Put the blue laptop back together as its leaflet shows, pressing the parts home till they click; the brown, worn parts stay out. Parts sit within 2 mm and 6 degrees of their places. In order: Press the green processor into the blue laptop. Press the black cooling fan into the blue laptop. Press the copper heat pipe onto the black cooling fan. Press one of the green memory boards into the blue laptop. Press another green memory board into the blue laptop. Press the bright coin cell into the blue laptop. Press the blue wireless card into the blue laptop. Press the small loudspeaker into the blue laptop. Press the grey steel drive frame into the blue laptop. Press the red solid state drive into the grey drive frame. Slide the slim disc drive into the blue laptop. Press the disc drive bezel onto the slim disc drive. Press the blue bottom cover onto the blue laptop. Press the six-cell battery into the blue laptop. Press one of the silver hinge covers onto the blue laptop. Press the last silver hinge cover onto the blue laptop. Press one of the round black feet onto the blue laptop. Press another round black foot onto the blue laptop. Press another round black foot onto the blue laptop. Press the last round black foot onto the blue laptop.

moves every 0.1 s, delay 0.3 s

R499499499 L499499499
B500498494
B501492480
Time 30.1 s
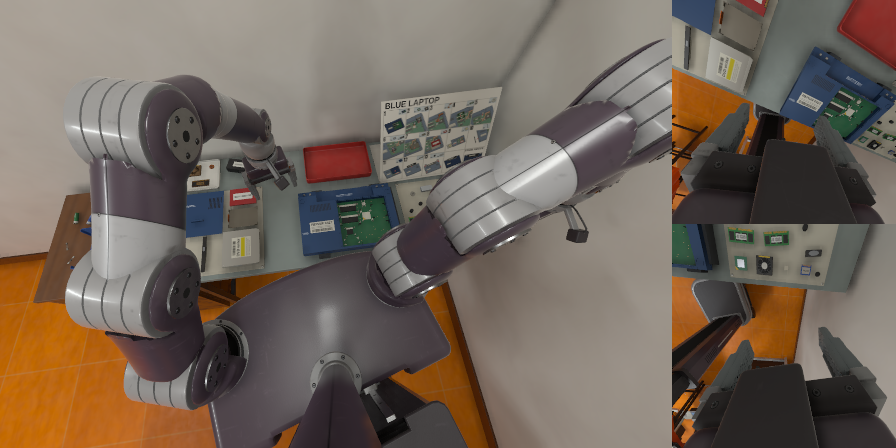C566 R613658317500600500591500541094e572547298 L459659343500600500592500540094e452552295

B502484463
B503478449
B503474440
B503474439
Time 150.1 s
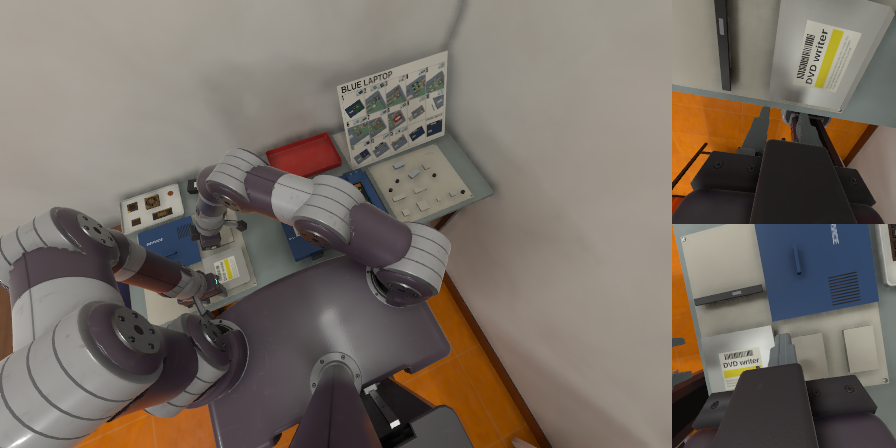C566 R397704315457588482461500592000e462598310 L413704279500600500592500539040e420577271

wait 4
L502499501
L503498502
hold
L501499500
hold
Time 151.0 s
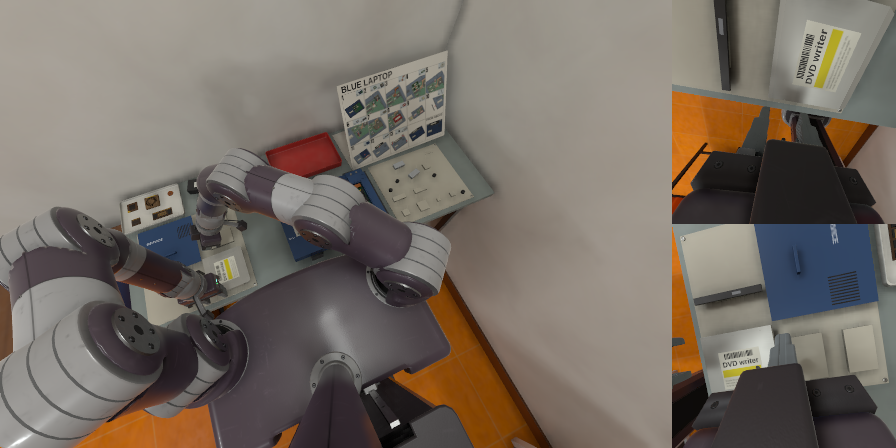C566 R397704315457589482461500592000e462598310 L413704279500600500592500539040e420577272

hold
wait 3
R503509497500499500500 L504509498
R505519495 L507518497
R505520497 L505518497
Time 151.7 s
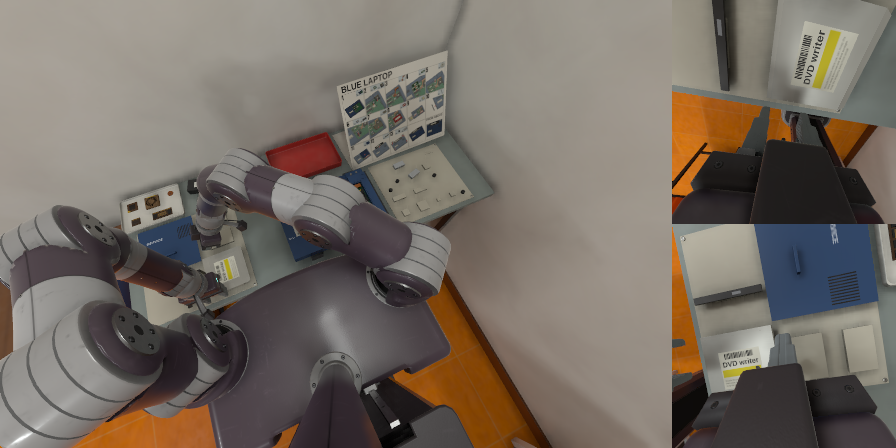C566 R397704315457588482461500592000e462598310 L413704279500600500592500539040e420577272

R503515498500500501500 L502513500
R503507496e497504500 L500507504
R505502492 L499502507
R504498494500500500500 L499499505
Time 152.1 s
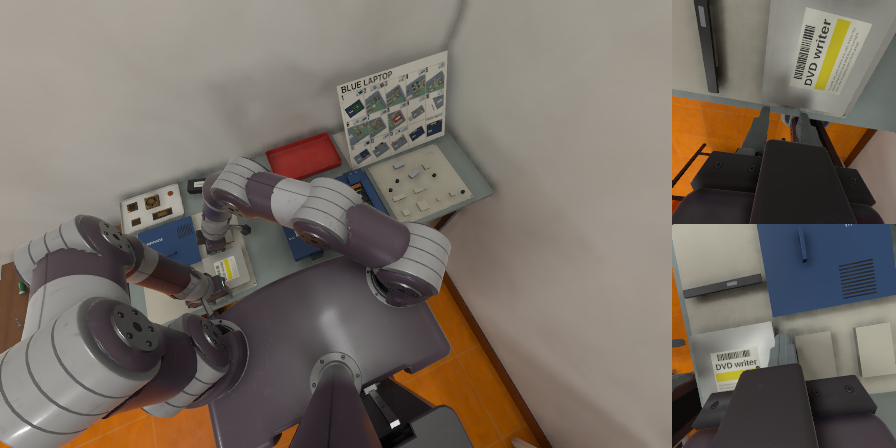C566 R398712314457588481460500592000e461604310 L415711279500600500592500539040e420585272

hold
R503500496
hold
R503498496 L498497504
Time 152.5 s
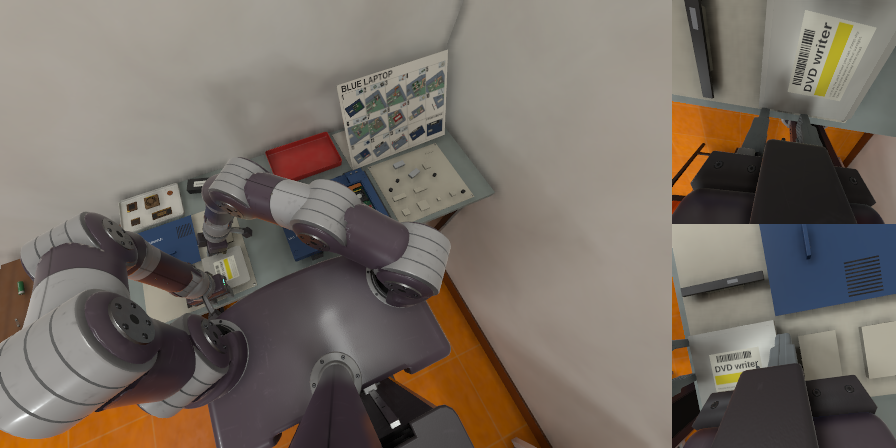C566 R398711313456588482460499592000e461603309 L415711280501600499592499540040e420585274

R503491496 L498489504
R505483497 L500481505
R514485501 L509483509
R523491506 L518490514
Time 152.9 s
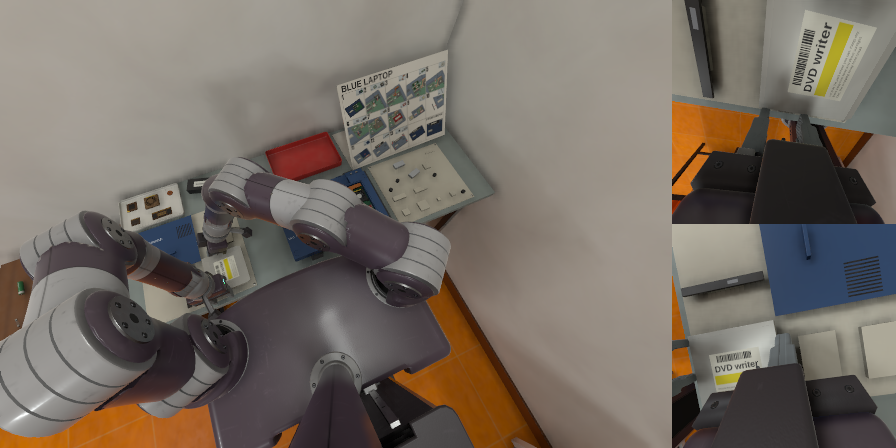C566 R398710313456588482460499592000e461601309 L415710280501600499592499540040e420583274

R530496510 L525494518
R535499512 L530497520
R536500512 L531498521
R536501512499499499500 L532498520
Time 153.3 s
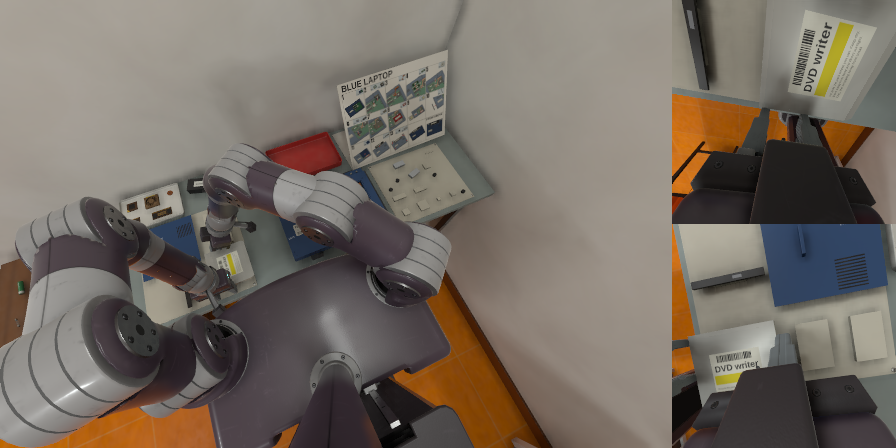C566 R406705317456588482460499592000e465595312 L422705284501600499592500540040e426579278

R537501512 L532497521
R536500512 L531497520
R530501510 L526498518
R523501506 L519498515
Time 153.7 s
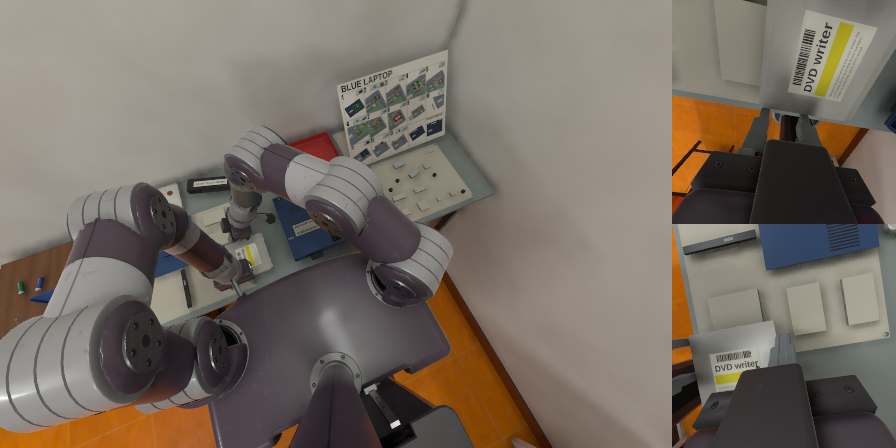C566 R420705324456588482460499592000e472592318 L436706290500600499592500539040e438579284

R514500501 L510498510
L503498506
hold
hold
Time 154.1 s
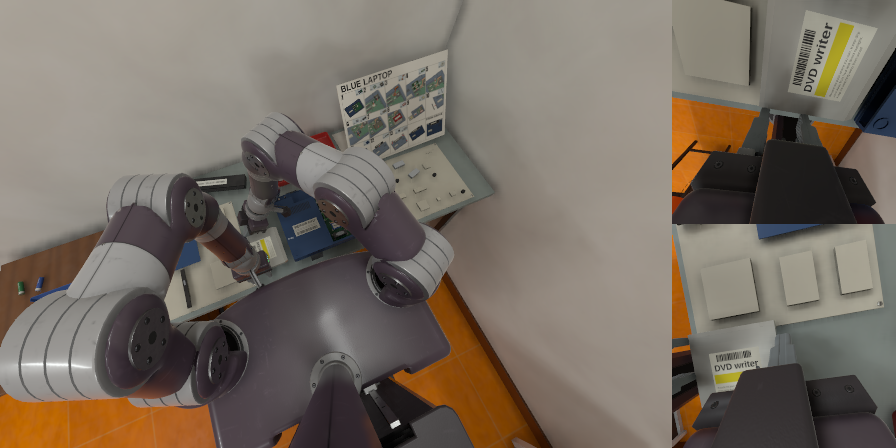C566 R428706328456588482460499592000e476591322 L444706295500600499592500539040e445579287

hold
hold
hold
hold
hold
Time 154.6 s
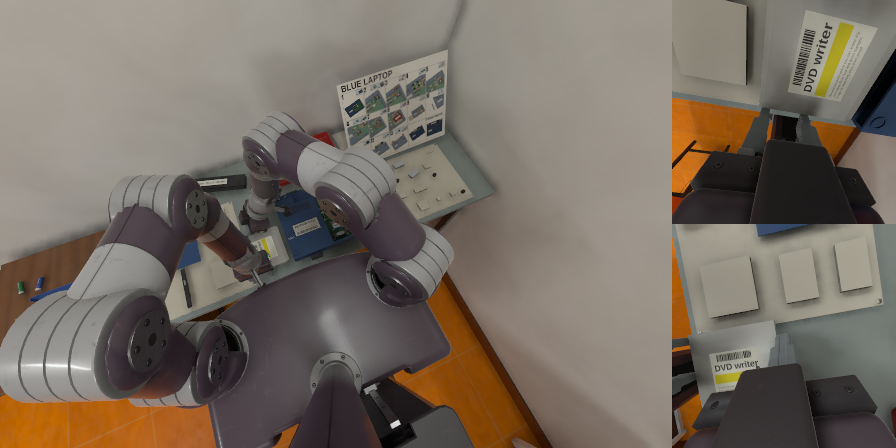C566 R428706328456588482460499592000e476591322 L445706295501600499592500539040e445579287

hold
R508500497498499499500 L504496506501499501500
R512499498497499499500 L509495507500499501500
R514499499 L511496508
R515500500 L511497509
R516500501 L512498509
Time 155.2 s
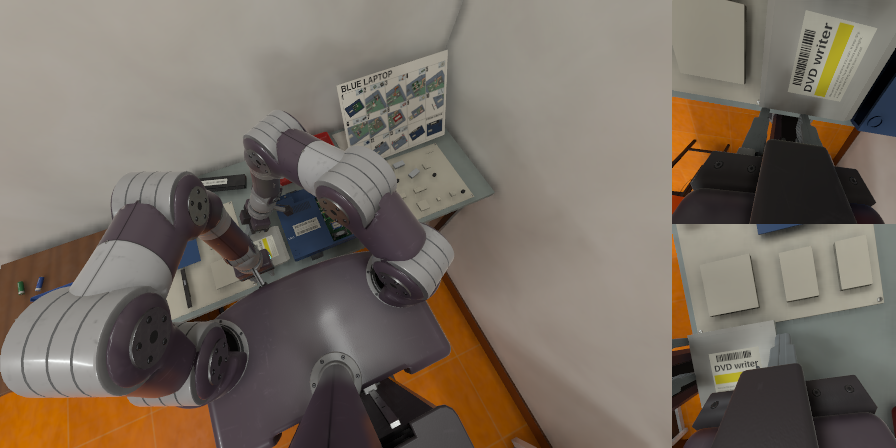C566 R430705329457588481460500592000e477590324 L447705295501600497592500540040e447578289

R517500501e505497509 L513498510e506500501
R520500502 L516498511
R522500504 L519498512
R524501504 L520499513
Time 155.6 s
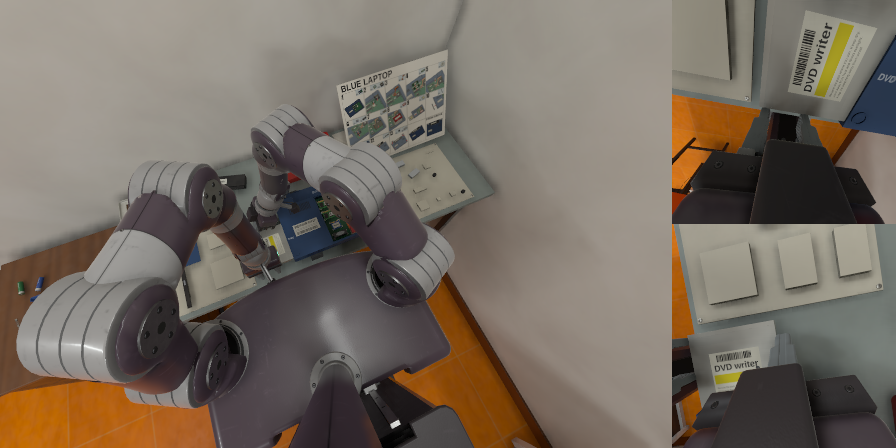C566 R435706331456588481460500592000e480590326 L452705298501600497592501539040e451578291

R522500503 L518498512
R514500499 L511498508
hold
R503500495
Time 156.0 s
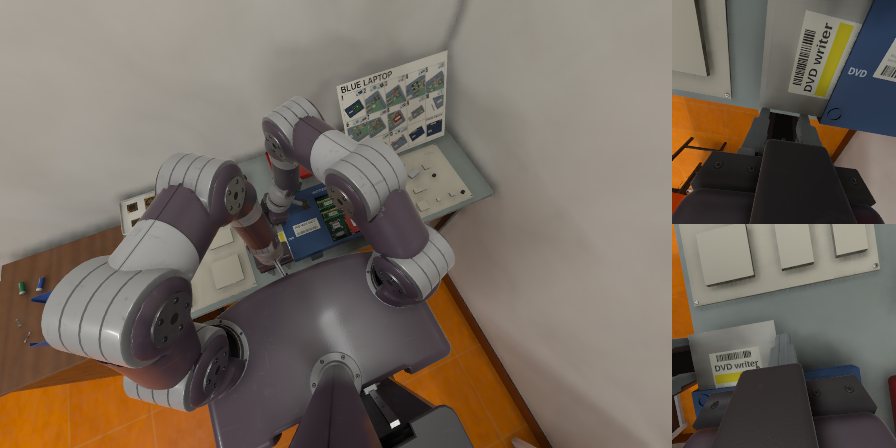C566 R443706335456588481460500592000e485589330 L460705301500600497592501539040e458579295

hold
hold
R501495500 L502494499
R501489505 L503489496503500500460
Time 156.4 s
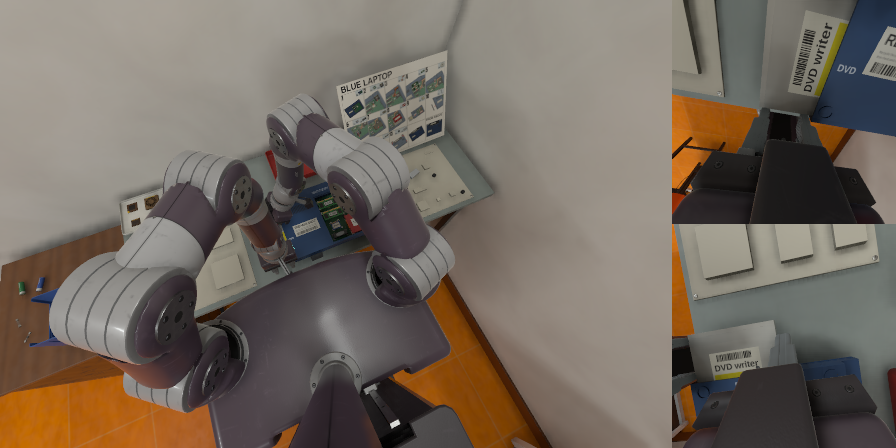C566 R444706335457588481460500592000e485589330 L461705301500600497592501539040e459579295

R507475508 L498486498507500499500
R517467507500500498540 L491486503512500498500
R532475511501500496500 L486490507515499498500
R545490516502500495500 L483496509517499498500
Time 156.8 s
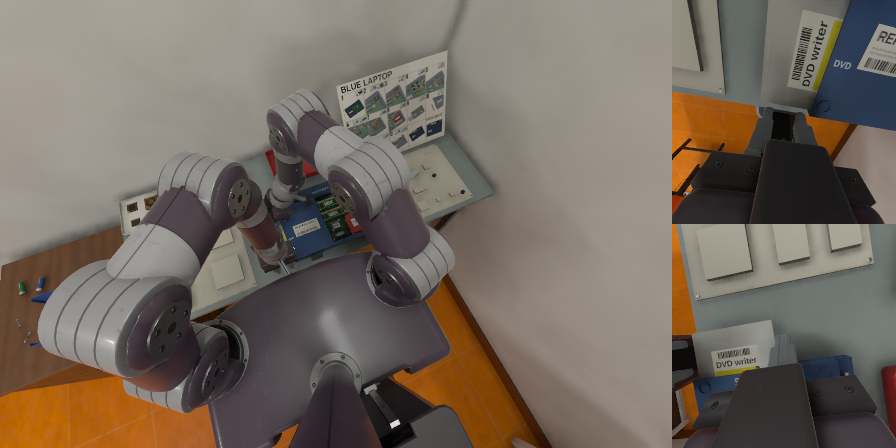C566 R445701337457588480460501591000e487584331 L461702301501600502592498539001e458576288

R551497519502499494500 L481499511517500496500
R553498521502500494500e515495507 L481500513515501492500e477502514
R553499521502500494500e516495505 L480501512508502489500e466504524
R553498520502500494500 L480501511502502485500
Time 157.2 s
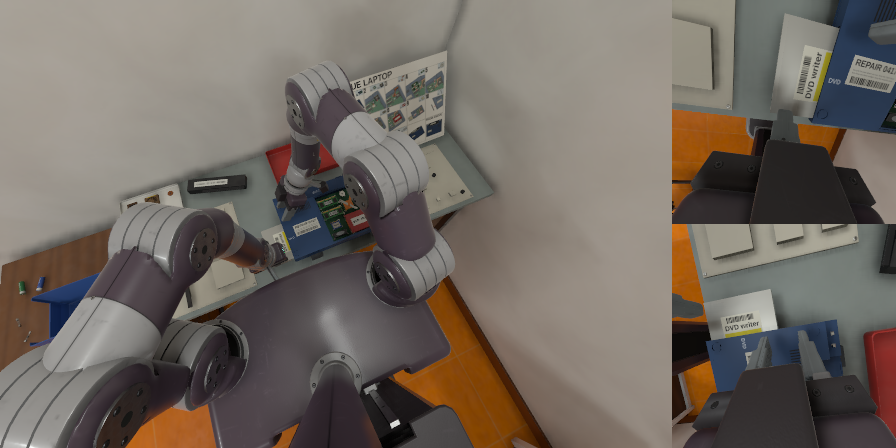C566 R463694345463591482459501591040e498576336 L454699306505596526591485538000e449576276

R553498519503500494500 L482502508498502483500
R553498519503500494500 L484502505496503483500
R553497519503500494500 L485503505497504483500
R553497519503500494500 L486506505497503483500
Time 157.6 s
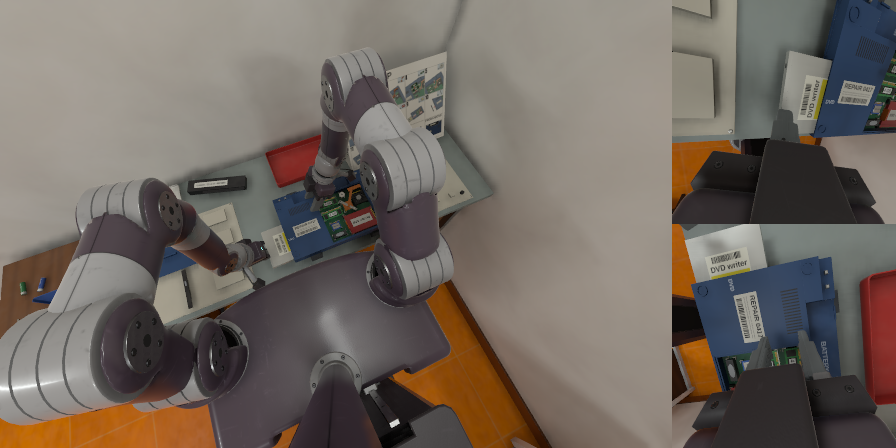C566 R485694354470594486460501592040e511574340 L445701310526591531587464534000e431579287

R552498519502500493500 L491513504497502487500
R552498520502500493500 L498518503498502491500
R554498520503500494500 L510514506499502495500
R554498520503500494500 L521506509
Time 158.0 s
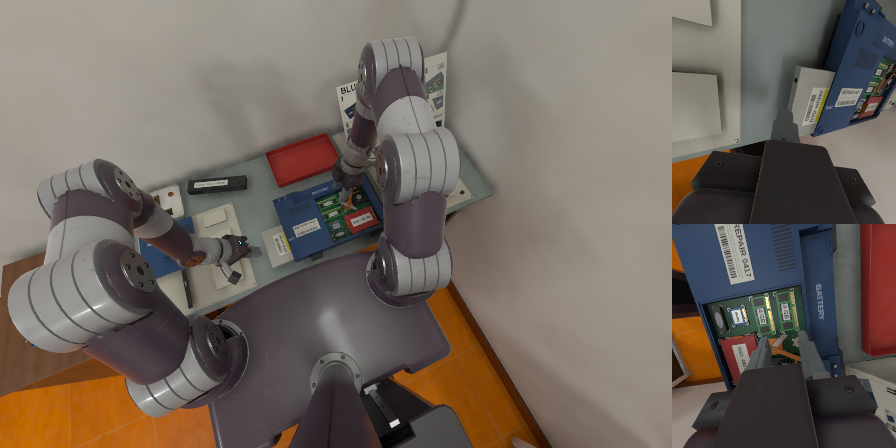C566 R508693363478597490460501592040e525572343 L439704313549584525577445533000e413587295

R554498519503500493500 L527501510
R554497520503500493500 L528499510
R553497520503500494500 L526500510500500500500
R552497520503501494500 L522500508
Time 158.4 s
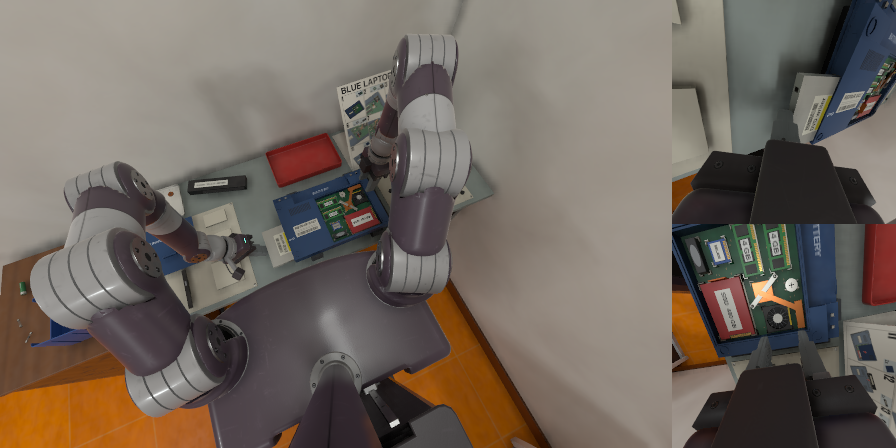C566 R531693372486599493460500592040e538573345 L447708316553582523575442532000e417592300

R551497520503500493500 L512499504
R548497518503500493500
R537497513502500495500
R526498509501500496500
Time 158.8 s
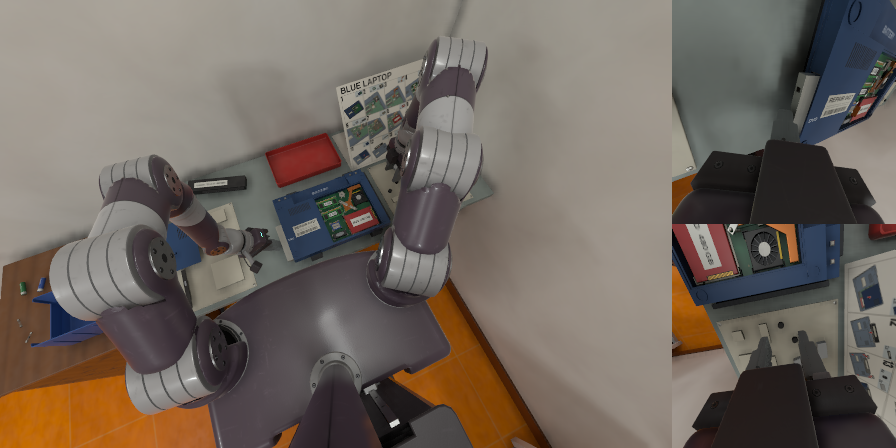C566 R553692381493600497460500592040e548575345 L455708320553582522575443532000e426592303

R518498507501500497500
R513499504501500498500
R508498502
hold
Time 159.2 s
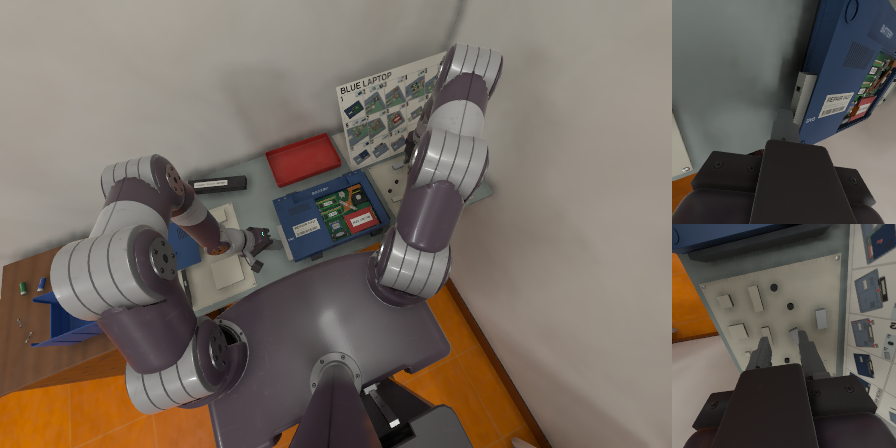C566 R566691386499600499460501592040e554578346 L455708320553582523575443532000e426592303

hold
R499499499
L500499499
hold
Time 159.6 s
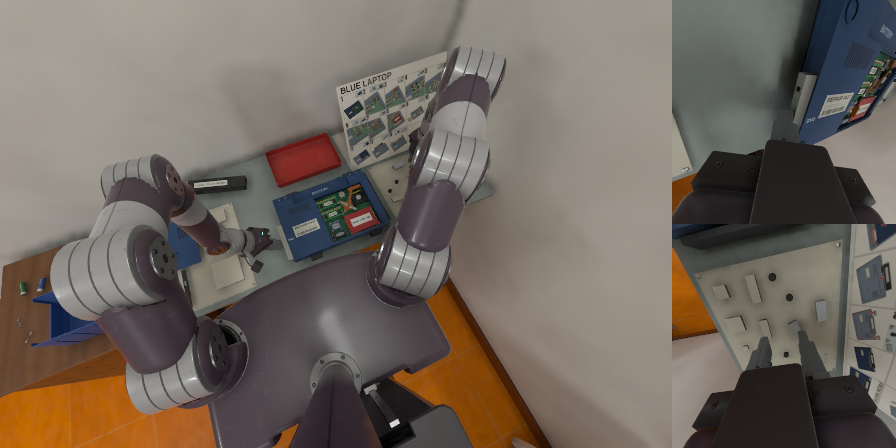C566 R568691386499600500460500592040e555578346 L455708320553582523575443532000e425592303

R499499499
R498499498 L499499498
hold
hold
L499500499
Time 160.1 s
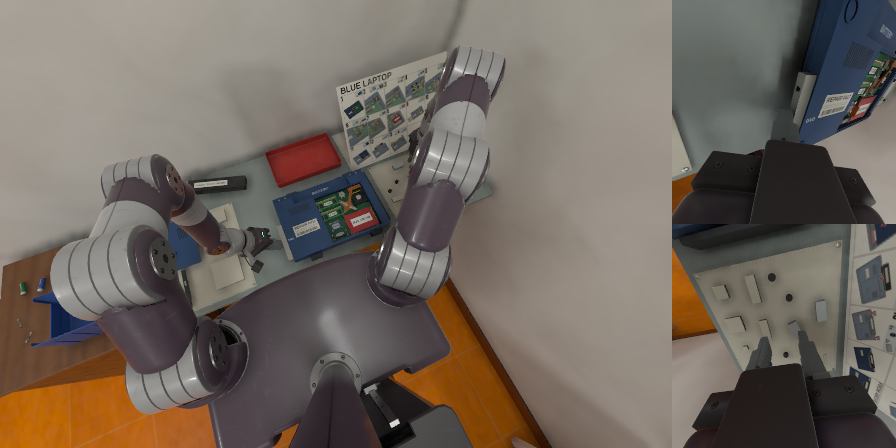C566 R567691386500600500460500592040e555578346 L455708320553582523575443532000e425592303

hold
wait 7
L506500501
L512500503
L514500504
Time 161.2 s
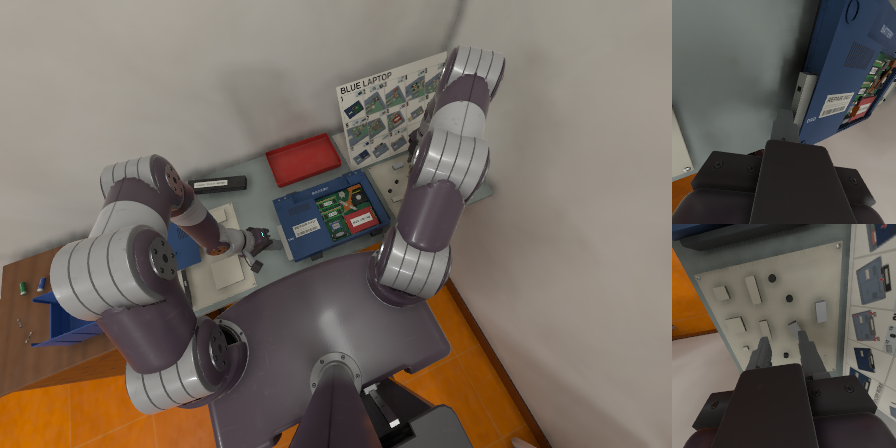C566 R567691386500600500460500592040e555578346 L455708320553582523575443532000e425592303

L512499504500500500500
L510499503
L509499503
L508499502
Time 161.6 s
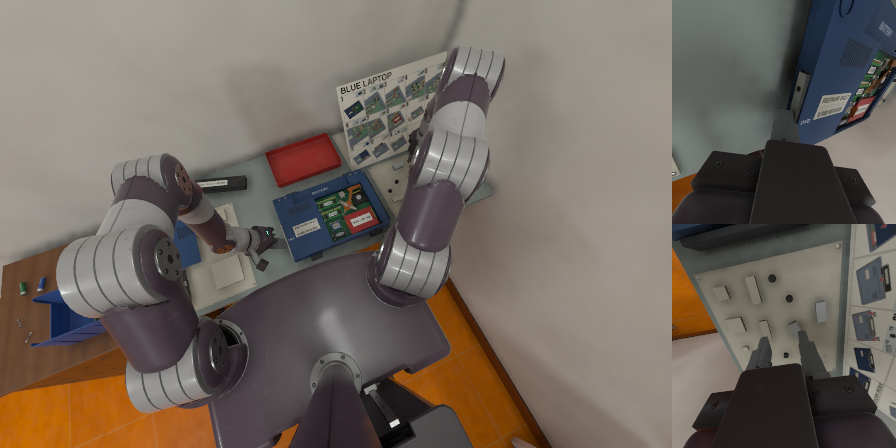C566 R567691386500600500460500592040e555578346 L460709322553582522575443532000e431592304

hold
hold
L496499497
L486498493502500500530
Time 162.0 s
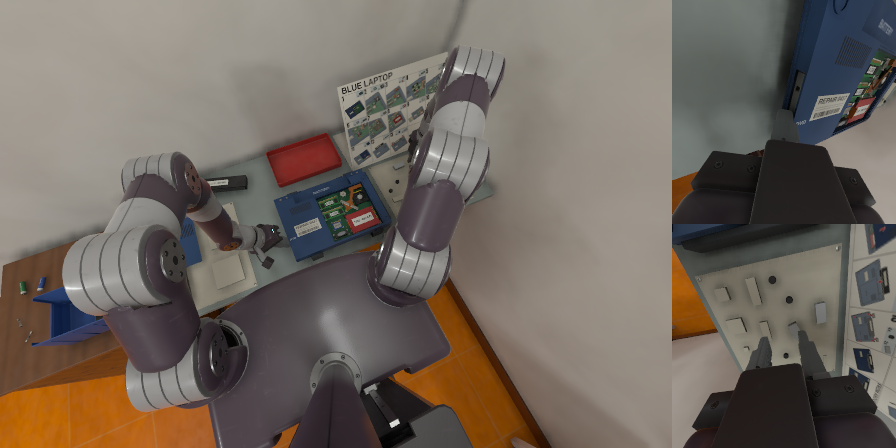C566 R568691387500600500460500592040e556578346 L463709323552583522576444533000e434592305

L477497489504498505500
L472494487507497510500
L473492488507496514500
L477491489506496518500
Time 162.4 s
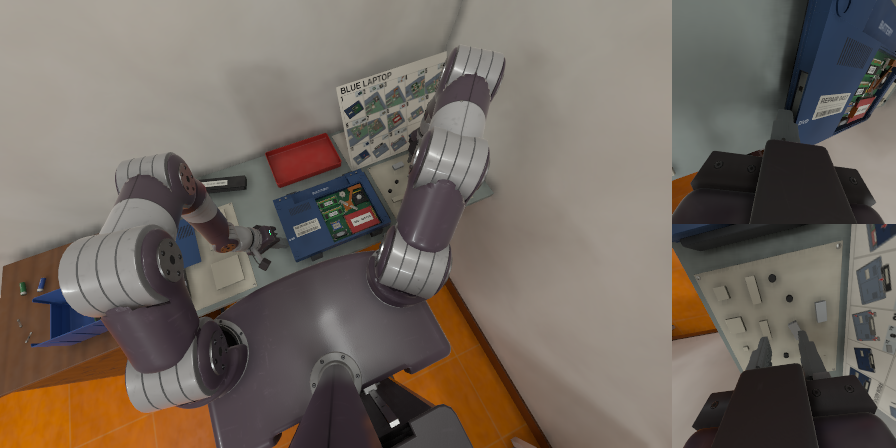C566 R567691386499600499460500592040e554578345 L457708320551583524576444532019e428591302

L480491490505496519500
L480491490504496519500
L475491488501496519500
R499498499 L468492484498496519500
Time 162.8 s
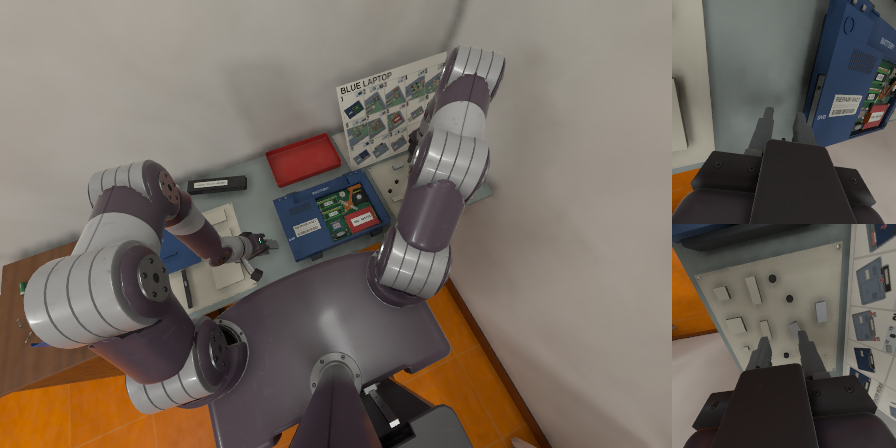C566 R567691386500600500460500592040e555578346 L447705317530589535585459532030e431584292

L458494480494497517500e497489485
L451495477491498515500
L448497476488498510500
L447499475486498505500
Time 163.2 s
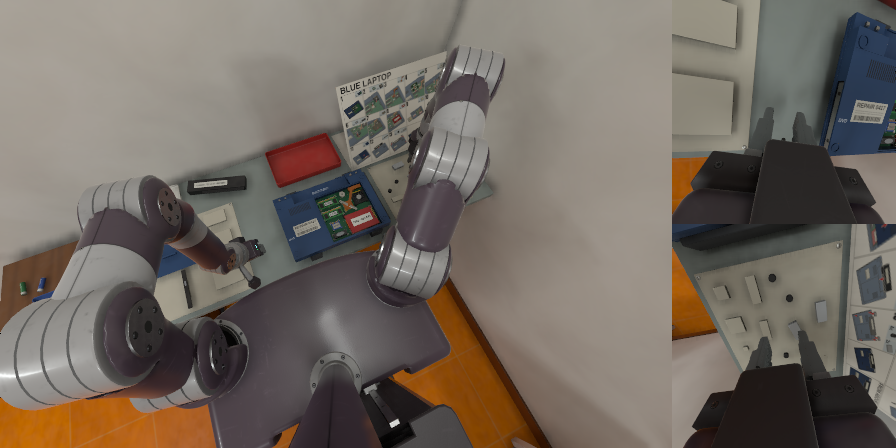C566 R567691387499600499460500592040e555578346 L435702311503593536592483536030e433579283

L446499475486499502500
L447499475486499499500
L448500476488499497500
L447501477490499495500
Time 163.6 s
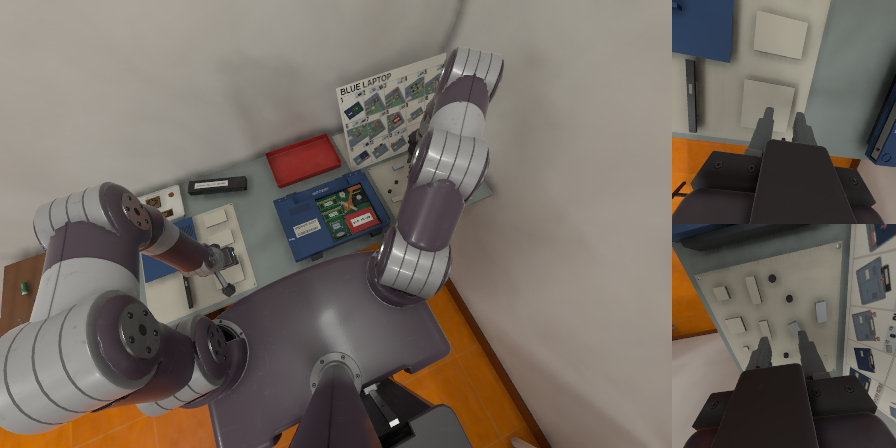C566 R567692387500600499460500592040e555579346 L413702301492598519592500539030e421577279

L455502481493499495500
L465504485496500496500
L476509486
L482512490
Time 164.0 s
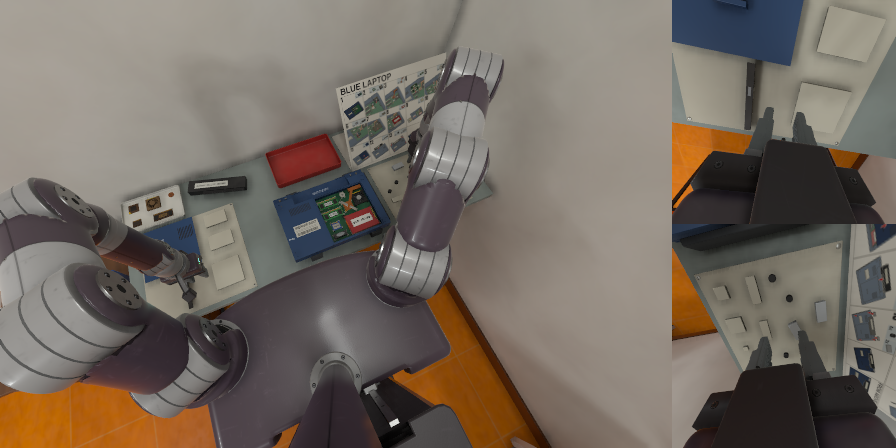C566 R567692386500600499460500592040e555579346 L392703292497600503592501540030e404578278

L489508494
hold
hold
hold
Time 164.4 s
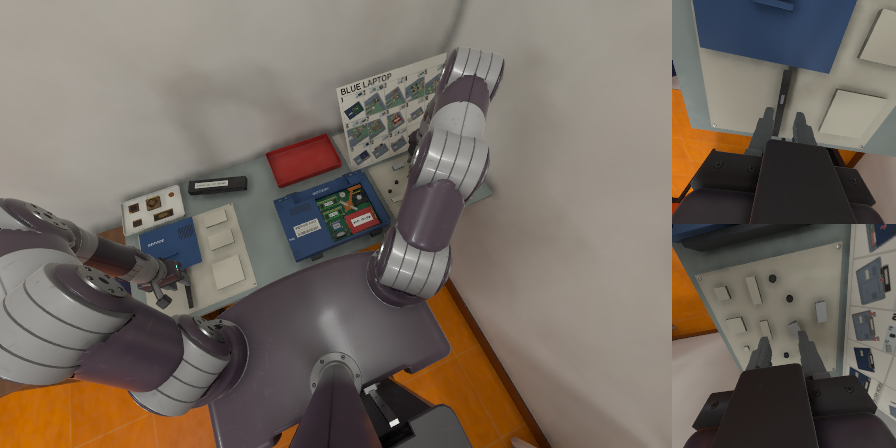C566 R567692387500600500460500592040e555579346 L382707287500600500592500539030e397583276

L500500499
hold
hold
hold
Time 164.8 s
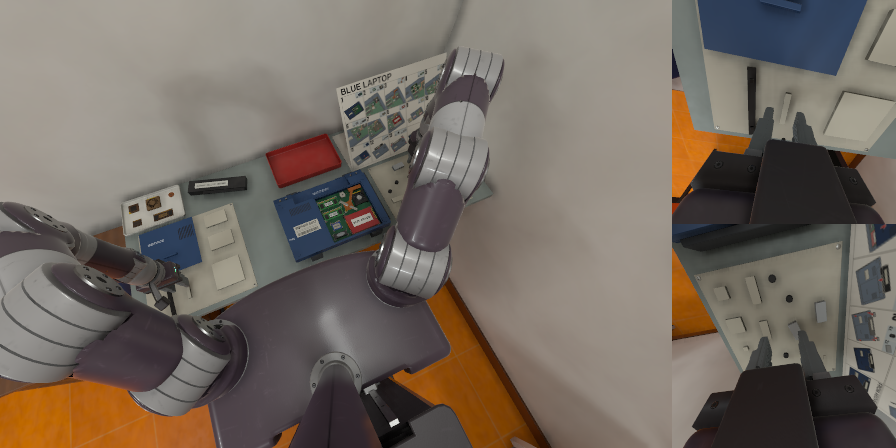C566 R567692386500600500460500592040e555579346 L382707287500600500592500540030e397583276

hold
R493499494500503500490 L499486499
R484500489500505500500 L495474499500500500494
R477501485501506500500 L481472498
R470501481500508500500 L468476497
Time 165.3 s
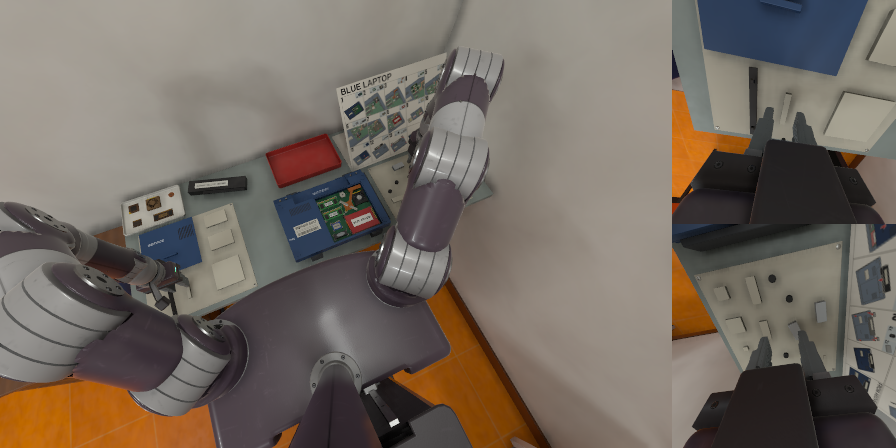C566 R567692386500600500461500592040e555578346 L382707287500600500592500540030e398581275

R462501476500511500500 L460481497
R455501472500513500500 L456485498
R452502470500514500500 L457487497
R452502470500514500500 L461488497500500500500
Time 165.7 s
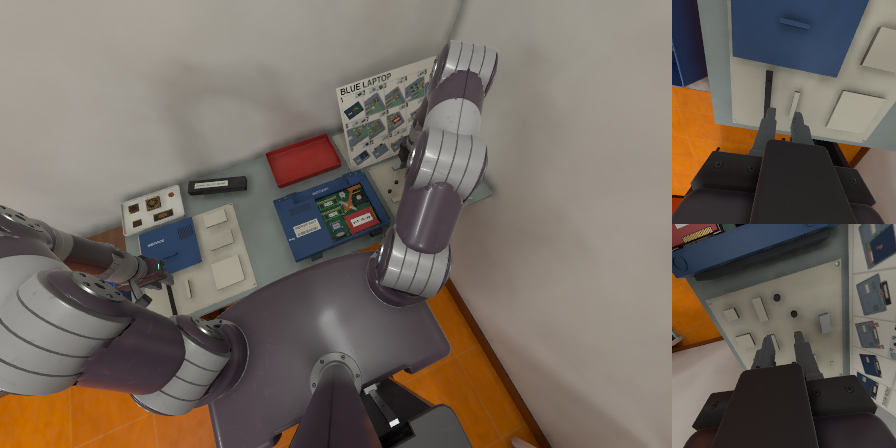C566 R556693380500600500471500596030e547574345 L372695286499600500592500540024e395575271

R453502470499514501500 L470490498500500500500
R453503470499514501500 L480493498
R453503471500514501500 L491496498
R453502471500514501500 L498498499
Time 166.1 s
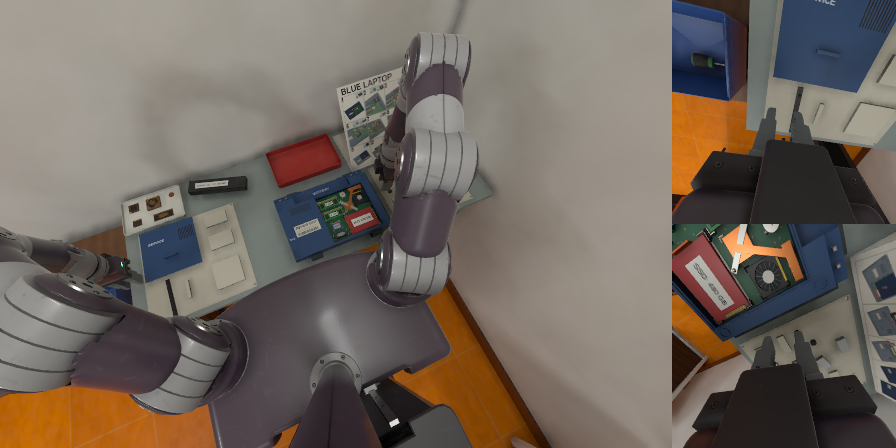C566 R536694367501600501492500600030e533570343 L355690285500600500592500540024e390576268

R454502470500514501500
R453503471500514501500
R453503472499514500500
R453502472499514500500
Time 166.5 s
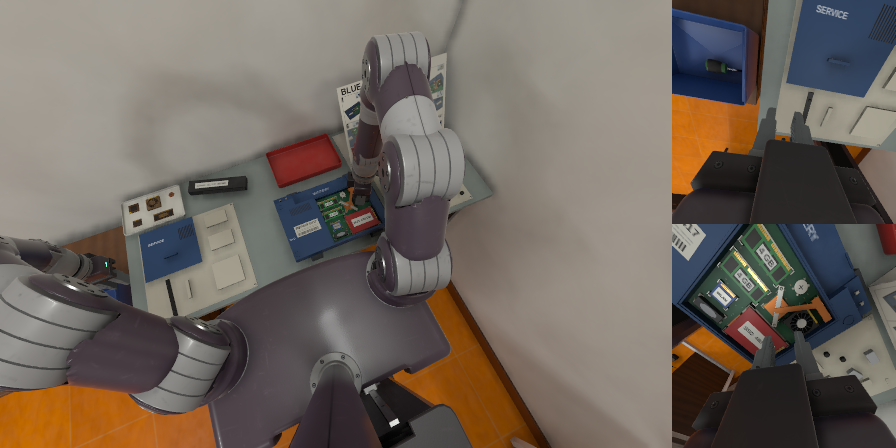C566 R515695354500600501514499599030e517569339 L351689285500600500592500540024e389576268

R452501473500514500500
R451501474500514500500
R451501474499514501500
R450501474499513501500
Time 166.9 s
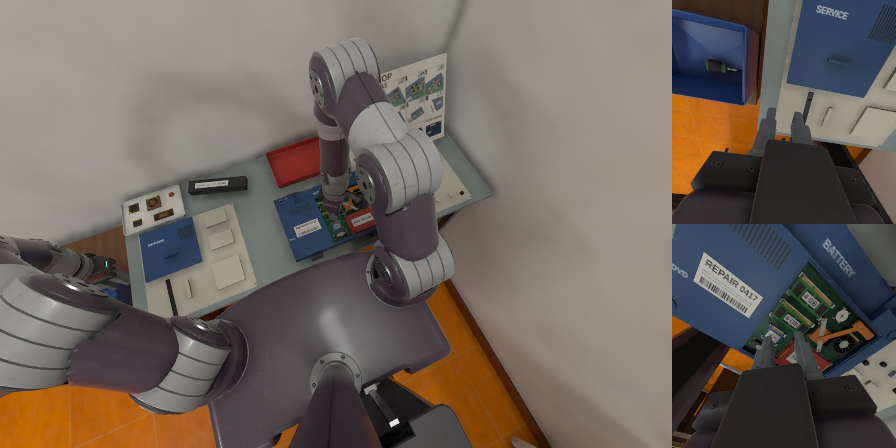C566 R495697341500600500534500594030e497570333 L351689285500600500592500540024e389576267

R450501474500513501500
R450501474500514501500
R449501474499514501500
R448501473499514501500e500514455 Le500501500
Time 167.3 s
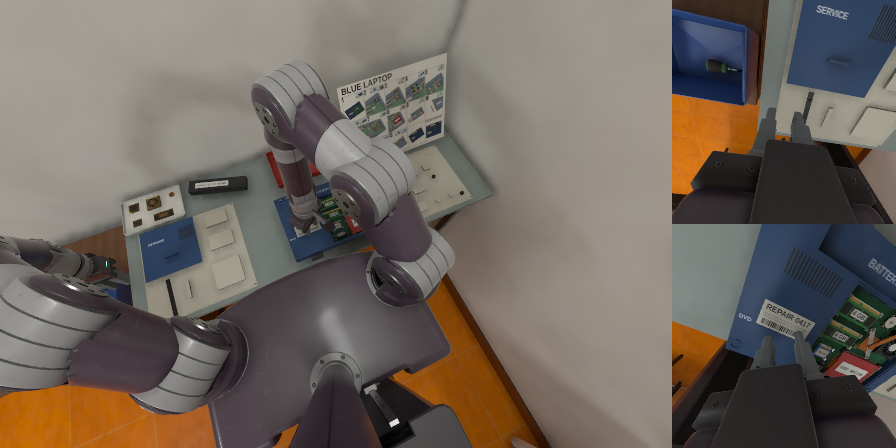C566 R474699328501600500553499585030e478572322 L351689285500600500592500540024e389576268

R447501474500514500500
R447499469501516499500
R447497467502517499500
R450502469500515500500
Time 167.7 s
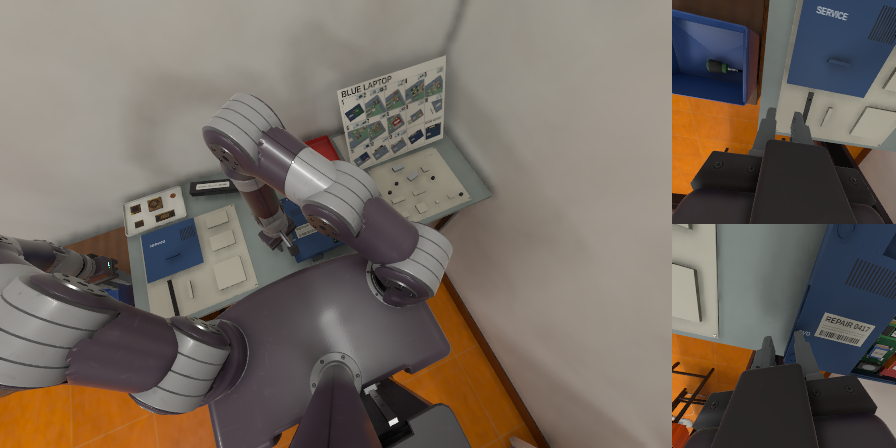C566 R455702317499600498568502574030e471577308 L351690285500600500592500540024e390577268

R450504472499514501500
R453506473499513502500
R466515479500510502500
R480523487500506501500
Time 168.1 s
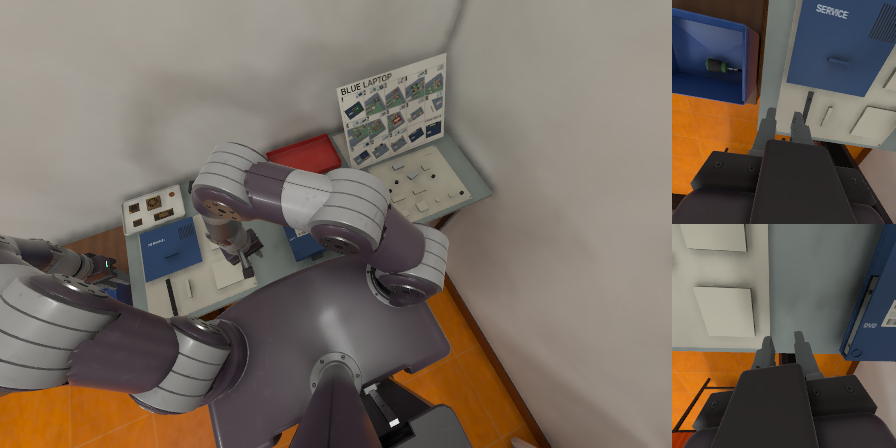C566 R432701304501600501583498555030e464584295 L351689286500600500592500540024e390576268

R491516494
R498506498
R500500500
hold
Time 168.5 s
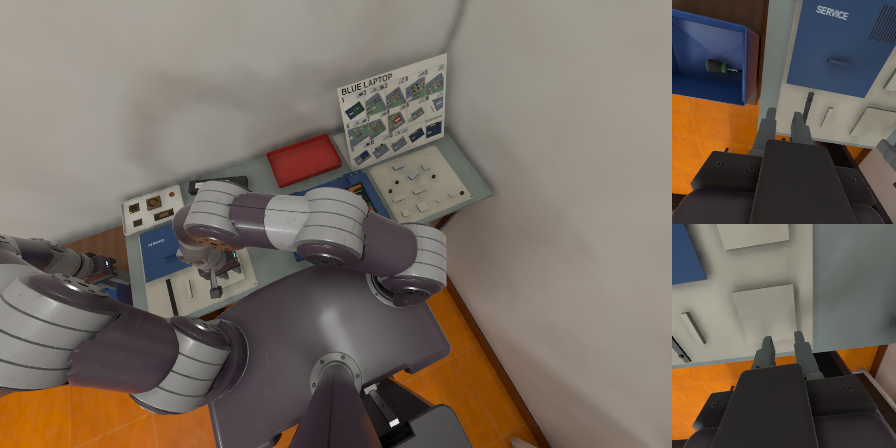C566 R420709296501600501590498544030e459594290 L351689285500600500592500540024e390576268

hold
hold
hold
R502499500 L502499500
